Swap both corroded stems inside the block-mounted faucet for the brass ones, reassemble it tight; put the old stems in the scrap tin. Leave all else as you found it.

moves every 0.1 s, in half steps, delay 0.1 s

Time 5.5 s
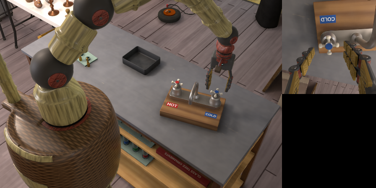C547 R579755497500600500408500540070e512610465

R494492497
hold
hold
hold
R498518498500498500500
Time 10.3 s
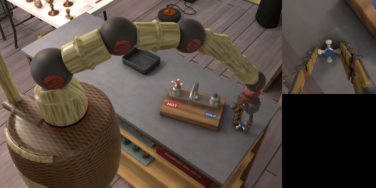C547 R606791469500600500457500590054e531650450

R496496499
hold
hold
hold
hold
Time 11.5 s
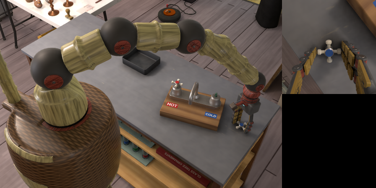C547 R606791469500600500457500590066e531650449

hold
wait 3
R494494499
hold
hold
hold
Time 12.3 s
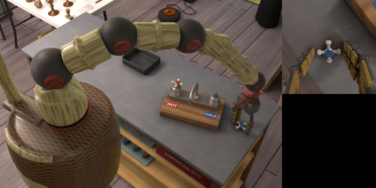C547 R606791469500600500457500590071e531649449

R498476500
R498456500500502500494
R496432501500512498500
R487420506500526500500
R474406523500552500500
R458404538502578502500
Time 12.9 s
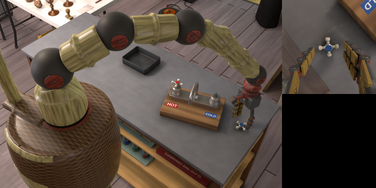C547 R605780469501600500465500594069e529638449

R446414551502594502500
R441426554500598502500
R437440559500598502500
R434448563500596502500
R430460566502590502500
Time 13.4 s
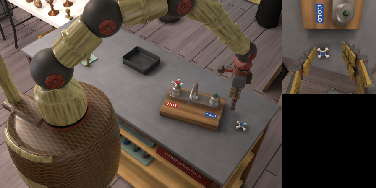C547 R592759483501600500548500588065e518615458

R428472566502580502500
R442490550502558500500
R465506533500534500500
R482510512500516502500
hold
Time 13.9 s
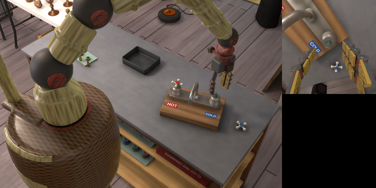C547 R579756496501600499585500552065e513611464

R498496500502500500500
hold
hold
R496516499
R496540499
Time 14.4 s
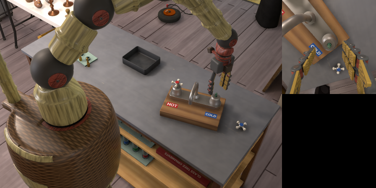C547 R579757496500600500586500551065e513611464

R496564499
R500568500
R498556500
R496536497500500498480
R496514499
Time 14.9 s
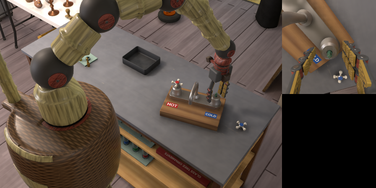C547 R579772496500600500586500551065e517623466

hold
R498496500
hold
hold
hold
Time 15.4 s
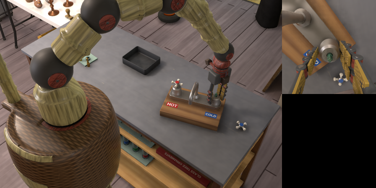C547 R579774496500600500586500551048e517623466

R498476500
R496456499500500500495
R498434500
R494430497
R498424500
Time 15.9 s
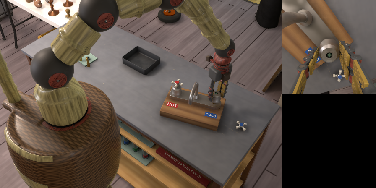C547 R579765496501600500586499551048e514615465

R502430498500502502500
R538448491500512500500
R574476481500522500500
R601514472500534500500
R608546469500542500500
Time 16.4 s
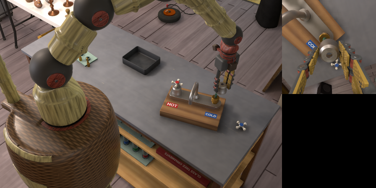C547 R588753494500600500591500542048e518616462

R601572472500546498500
R590582477501548496500
R572592480501544496500
R555596484501538496500
R532588489501528496500
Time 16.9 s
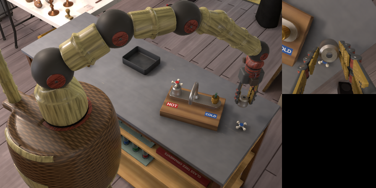C547 R612774487499600500600501505048e530649458

R513570496501518496500
R502546500501510496500
R496530499
R496512499
hold
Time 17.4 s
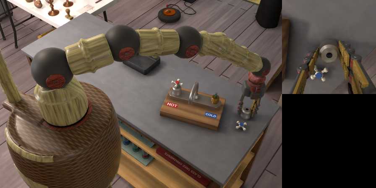C547 R616789486500600500600500492048e530663458

hold
R496496499500500500517
hold
hold
hold
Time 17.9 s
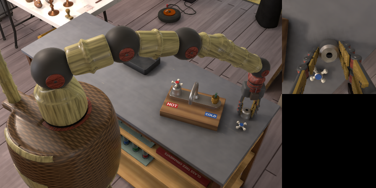C547 R616789486500600500600500492049e530663458

hold
hold
hold
hold
R494472499
R494448499
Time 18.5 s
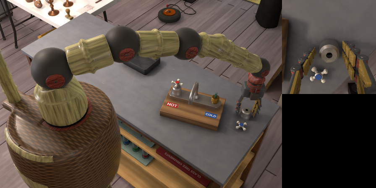C547 R616789486500600500600500492065e530663458

R496422499500504500500
R486414500500512500485
R467406507500530500500
R443400514500548500500
R416408520500564502500
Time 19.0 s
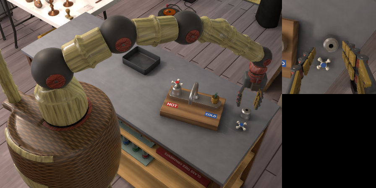C547 R613772487501600500599499483065e529644458

R396418523500574502500
R379440527500576502500
R374458530500570502500
R395486525501554504500
R431508516501534504500
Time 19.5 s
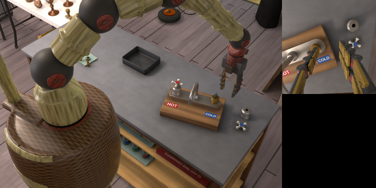C547 R585754494501600500568499427050e513611463

R465518505500516502500
R488510502500506502500
hold
hold
R494494499
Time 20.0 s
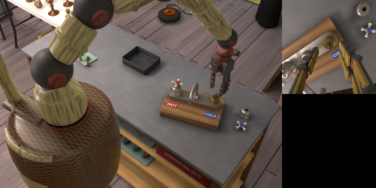C547 R579757496500600500559500419050e512611464

hold
hold
R496496499
hold
hold
R498516500
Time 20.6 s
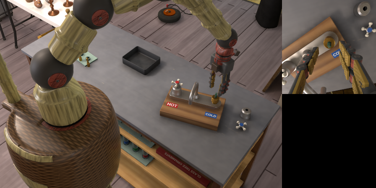C547 R578757496500600500559500419050e512611464

R498538500
R496558499
R498560500
R496550499
R496532499500500498476
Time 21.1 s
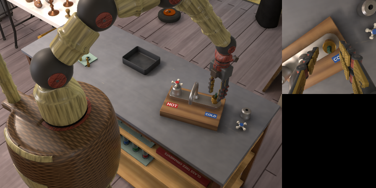C547 R579767496499600500559500419050e515619466

R496514499
hold
R498498500
hold
hold
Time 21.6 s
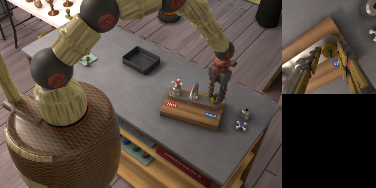C547 R579772496500600500559500419035e516622466

R496498499
hold
hold
R496498499500472500500
R496498499500442500500
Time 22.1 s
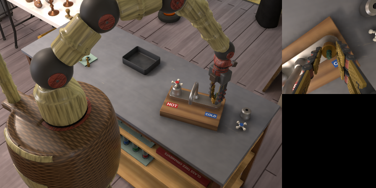C547 R579772496500600500560500420034e516622466

R496498499500410500500
R496498501500392500500
R496498501500382500500
R496498501500382500500
R494498501500380500500
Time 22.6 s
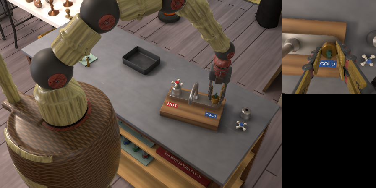C547 R579772496500600500598500482034e516622466

R494498501500380500500
R494498501500380500500
R494498501500380498500
R492498501500380498500
R492498501500380498500
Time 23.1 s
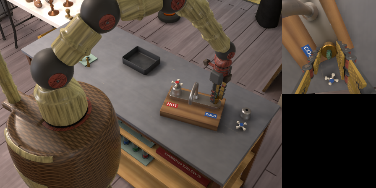C547 R579772496500600500557500582034e516622466

R492498501500380500500
R492498501500380500500
R492498499500382500500
R492498499500382500500
R492498499498380500500
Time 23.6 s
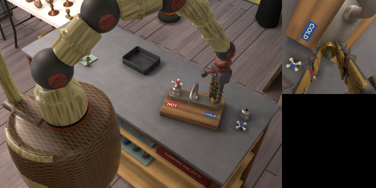C547 R579772496500600500458500591034e516622466

R492498499498380498500
R492498497498380498500
R492498497498380498500
R492498497498380498500
R492498497500380498500
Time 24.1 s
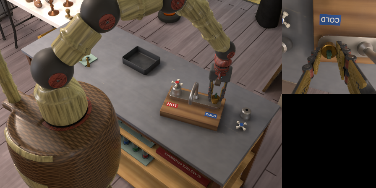C547 R579772497499600500400499509034e516622466

R492498497500380498500
R494498497500380498500
R494498497500380498500
R494498497500380498500
R494498497500380498500
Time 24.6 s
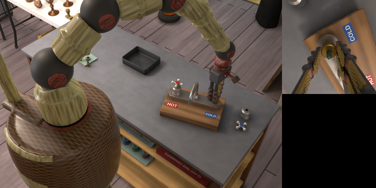C547 R579772496499600500442499419034e516622466

R496498497500384498510
R496498497500400498509
R496498497500422498500
R496498499500454498500
hold
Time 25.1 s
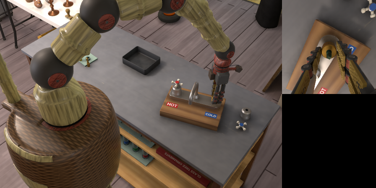C547 R578772496500600499523500403043e516622466

hold
hold
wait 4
R500496498
hold
hold
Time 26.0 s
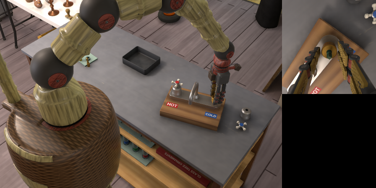C547 R579772496500600500526500403043e516622466

hold
R496496499500526500500
R496496499502558500500
R496496499502588500500
R498496498500606500500
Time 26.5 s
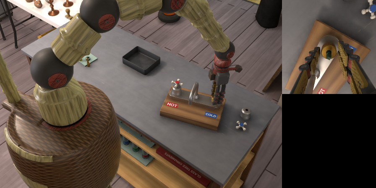C547 R579772496500600500501500400043e516622466

R498496500500616500500
R498496500500620500500
R496496499500620500500
R496496499500618500500
R496494499500618500500
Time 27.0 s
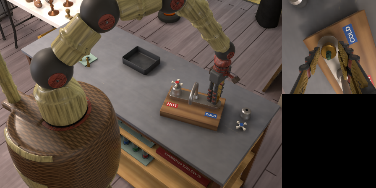C547 R579772496500600500415500447043e516622466

R498496500500618500500
R498496500500620500500
R498496500500620500500
R496496499500618500500
R496494499500618498500
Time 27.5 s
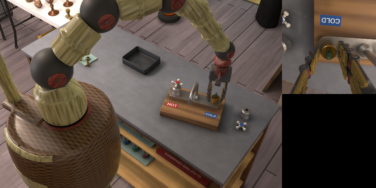C547 R579772496500600500412500547043e516623466

R496496497502618500500
R498496498502618500500
R498496498500620500500
R498494500500620500500
R496496501500618500500
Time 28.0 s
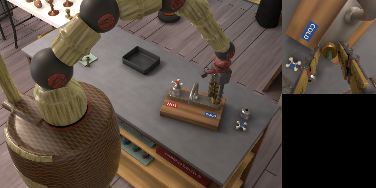C547 R579772496500600500485500599043e516622466

R496496499500618500500
R496496499500618500500
R498494500502620498500
R498496500502620498500
R496496497500618500500
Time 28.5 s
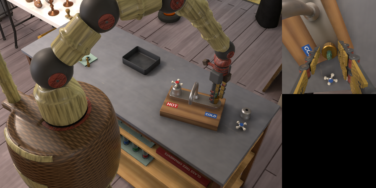C547 R579772496500600500584500554043e516622466

R498496500500618500500
R498494500500618500500
R496496499502618500500
R496496499502616500487
R498496500500600500500
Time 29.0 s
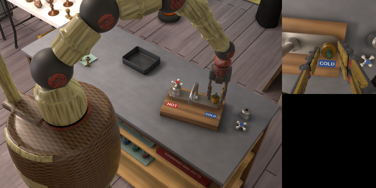C547 R579772496500600500594500465043e516622466

R498496500500578500500
R498496500500546500500
hold
hold
hold
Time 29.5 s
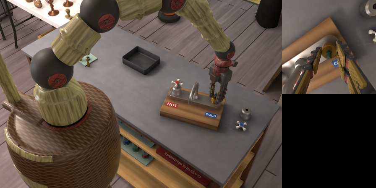C547 R579772496500600500559500419035e516622466

hold
R496496499500500498493
R496496499500500498504
hold
hold
R496496497500472500500
